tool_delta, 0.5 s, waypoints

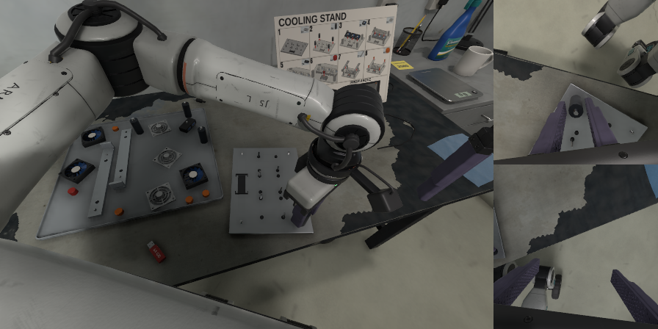R 366 299 162, 0 100 0, 97 0 -25, 128. L 123 414 192, 0 100 0, -77 1 -63, 34. Base. Head 15 52. Camera 466, 0 78 62, 100 0 0

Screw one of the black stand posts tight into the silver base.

R500500500 L500500500500500500466 B500500500 E500500
